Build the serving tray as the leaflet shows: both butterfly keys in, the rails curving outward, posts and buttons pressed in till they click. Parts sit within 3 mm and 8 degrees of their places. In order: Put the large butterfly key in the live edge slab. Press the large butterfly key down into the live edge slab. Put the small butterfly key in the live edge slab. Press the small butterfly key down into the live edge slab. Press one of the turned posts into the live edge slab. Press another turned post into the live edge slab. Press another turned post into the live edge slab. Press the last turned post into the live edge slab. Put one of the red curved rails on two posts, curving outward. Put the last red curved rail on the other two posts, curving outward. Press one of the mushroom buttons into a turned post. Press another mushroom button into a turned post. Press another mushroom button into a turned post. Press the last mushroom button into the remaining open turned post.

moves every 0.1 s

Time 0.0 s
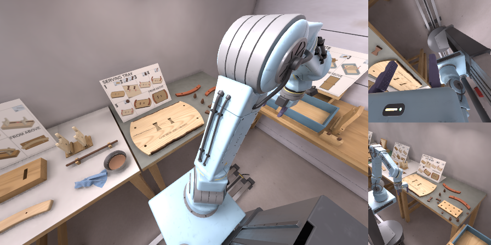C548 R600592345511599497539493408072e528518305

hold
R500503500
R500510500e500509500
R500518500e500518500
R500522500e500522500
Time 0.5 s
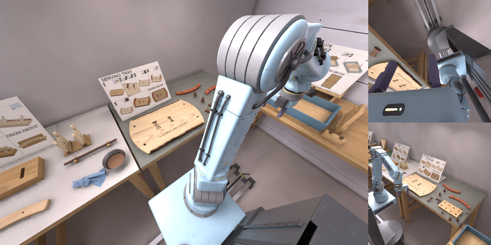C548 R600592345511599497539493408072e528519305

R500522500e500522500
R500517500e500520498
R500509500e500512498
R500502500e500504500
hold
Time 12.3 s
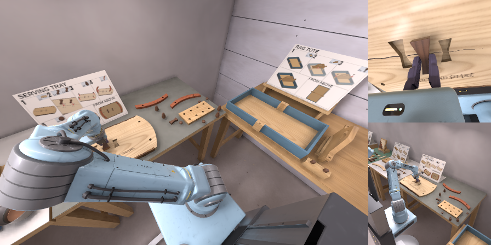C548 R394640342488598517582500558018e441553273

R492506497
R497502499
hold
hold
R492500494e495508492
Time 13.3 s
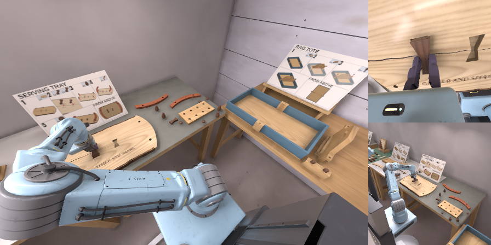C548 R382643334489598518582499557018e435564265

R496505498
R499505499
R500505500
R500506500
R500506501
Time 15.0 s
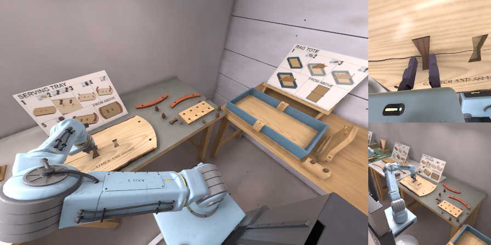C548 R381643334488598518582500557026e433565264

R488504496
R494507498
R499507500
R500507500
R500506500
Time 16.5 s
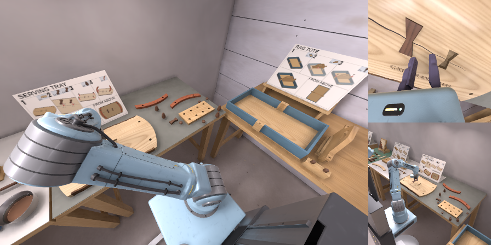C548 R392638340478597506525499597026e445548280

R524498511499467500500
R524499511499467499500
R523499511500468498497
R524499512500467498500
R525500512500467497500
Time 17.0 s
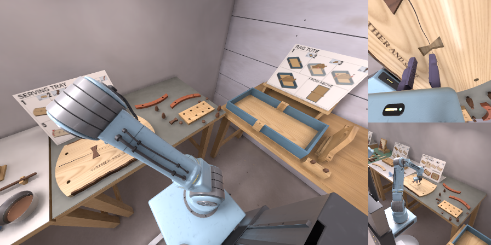C548 R405637346481598493463499593027e454540297

R524500512500468497500
R524500511501467497500
R525500512502468497500
R525500513503468497500
R525500513504468497500
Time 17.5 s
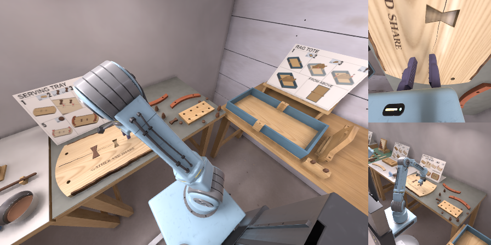C548 R419637353493599490416500554027e461537307

R525500513504467497500
R525500513504467498504
R525500514504468499500
R525500514504468499500
R525500514504467500497
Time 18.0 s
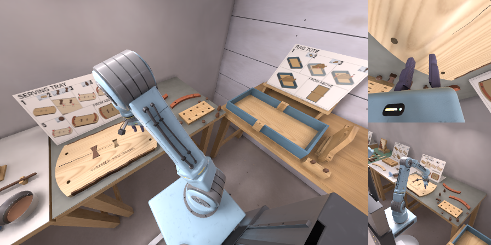C548 R433637360500600496400500494031e469534313

R524500513503467500500
R524499513501468500500
R524500513500468500500
R525500513500468500500
R525499513499468500500
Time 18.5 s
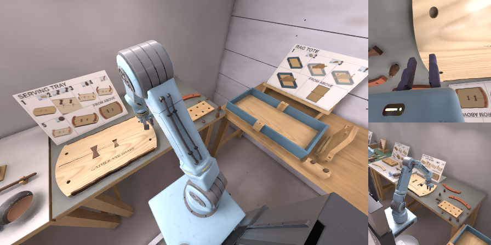C548 R446637368502600499423501436028e478531319

R526499513498468499500
R526500514498468498504
R526500513498467497500e510500510
R525500513498468495500e507501508
R526501513498468494500e508502509
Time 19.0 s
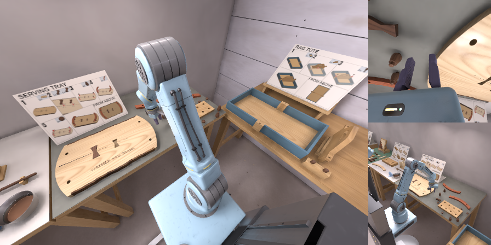C548 R461637375510600498474501403032e486531325

R526501514498468494500e508501508
R526501514499468493500
R525501514500468493500
R526501514501469493503
R526502515502468493500
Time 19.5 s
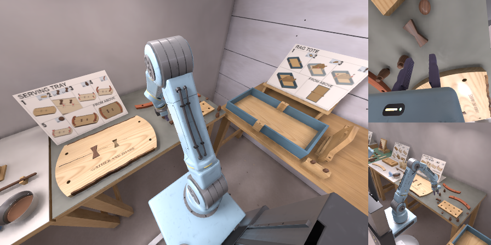C548 R475638383522597508534500406035e490531328

R524504515503469494496
R522505514503472495500
R517507510503480496500
R510509506503487497500
R504506503502494498500
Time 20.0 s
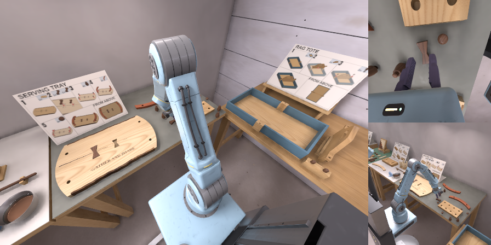C548 R484642389524595522568500427030e492531330

hold
hold
hold
R499507500500500501496
R498513501500500501494
R497515502
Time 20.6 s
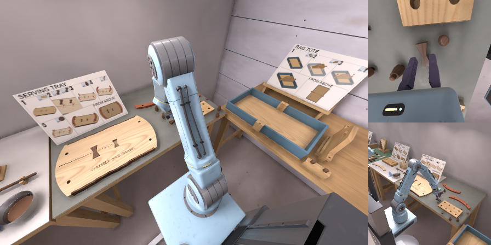C548 R484644389524595522569500427026e491532332

R497514502500500500497
R497511502
R498508502
R499504501
hold
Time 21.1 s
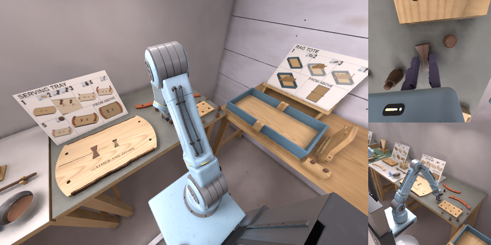C548 R482650390524595522569500427021e488535335

hold
R500499500500500500479
hold
R500500500
hold
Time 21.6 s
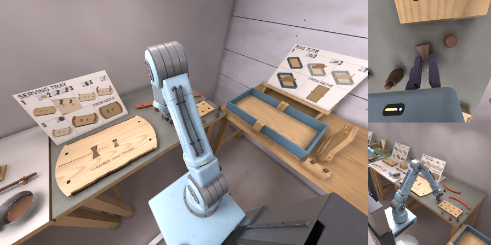C548 R482650390524595522569500427015e488535335

hold
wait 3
R499491499500499500500
R495481497500497500500
R483476491500490500500
R470476485499482500500
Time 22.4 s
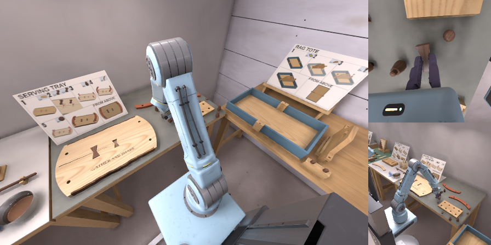C548 R480644389522595524571500430015e490532330

R461482481500477500500
R457489479500474500500
R454494477500473500500
R456497477500474501500
R456499476499473501500
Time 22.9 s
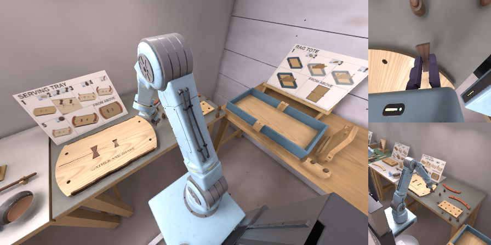C548 R456637376508594532597500474015e489528321

R455500476499473500500
R455500476500473500500
R454500476500473501500
R455501476500474501500
R455502476500475500500
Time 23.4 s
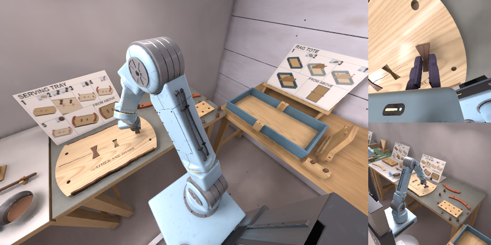C548 R430637363491594532597500526015e483529320

R458504477499477500500
R462505480499479501500
R473508486500485501500
R483509490500491500500
R493506496500496500500
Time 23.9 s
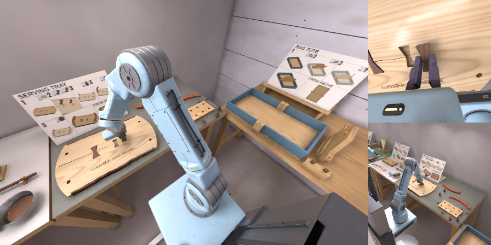C548 R414640354482595527584500555014e476534322

hold
R501500500
hold
R499500499
R492500495
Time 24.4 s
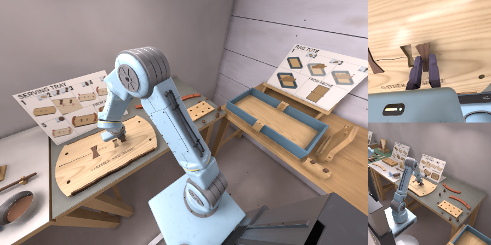C548 R412641353481595527583500556015e476534322

R485502491
R482503488
R482503488
R486504491
R492506495
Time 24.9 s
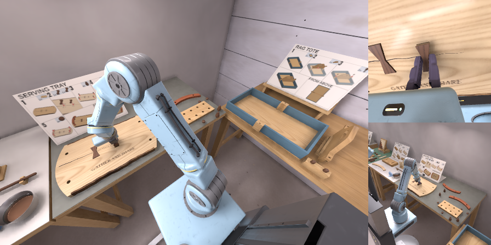C548 R404643347482595527583500556014e470537321

R497505498
R500504499500499500500
R501505500
R500506500
R500506500
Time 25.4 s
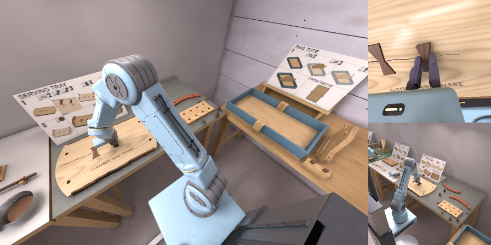C548 R403644347481594527582501557014e468538321

hold
hold
R500503500
R500498501500500500500
R502490502
R506488504
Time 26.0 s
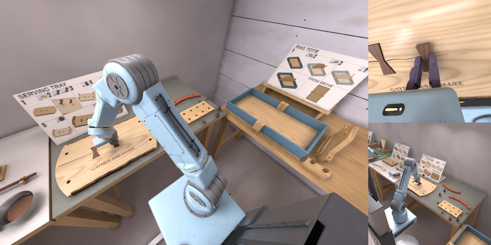C548 R404643347481594527582500557014e469537321

R513491509
R519496513
R518499513
R513500509
R507500505500500499500
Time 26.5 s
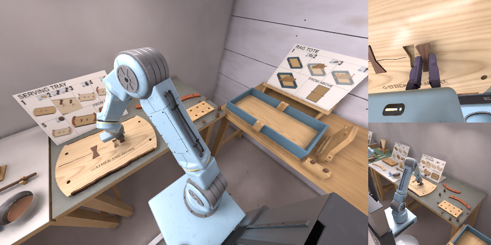C548 R412641353481594527582500557014e475534322

hold
hold
hold
R493501495e494501495
R486502490499501500500
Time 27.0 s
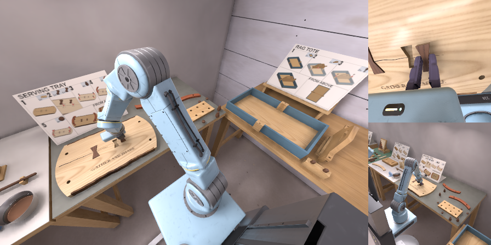C548 R411641352481595527582500557014e474534322

R482502486
R483502488
R487504491
R492506495
R497505498
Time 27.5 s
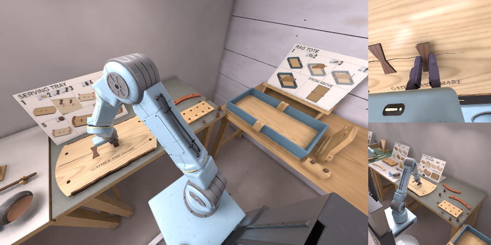C548 R404643347482595526583500556014e469537320

R499504499
R501505500
R501506500
R500506500
hold
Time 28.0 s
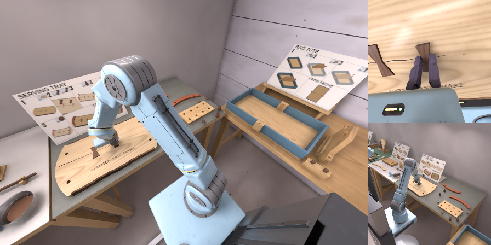C548 R403646347482595526583500556014e467538321

hold
hold
R500500500500500500514
R500500500500500500508
hold
hold
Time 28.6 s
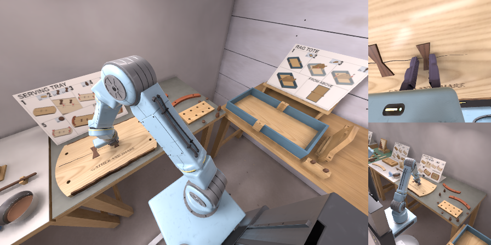C548 R403646347482595526583500556023e467538321

R500496500
R501490501
R498491500
R491497497
R489503496
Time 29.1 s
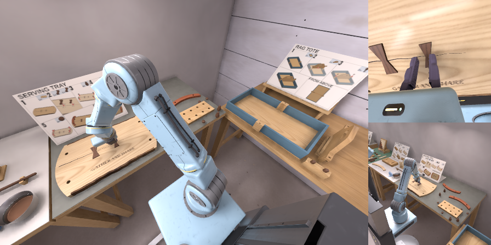C548 R402643346482595526583500556023e468538320

R494506497
R499508499
R500507500
R500505500
hold
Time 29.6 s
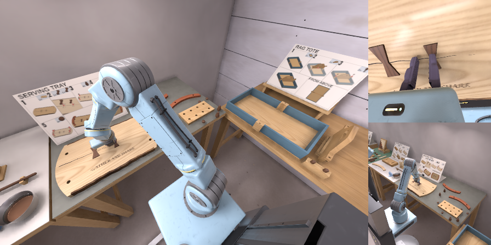C548 R400645346482595526583501556023e465539320

hold
R501491501
R504477503500501500500
R516468513500504500500
R527468522500506500504
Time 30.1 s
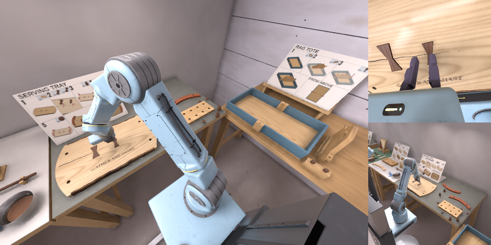C548 R403637348482595527584500554023e472535320

R536477530500507500500
R540486533500509500500
R543493536500510500500
R543497535500510500500
R542499534501510500500
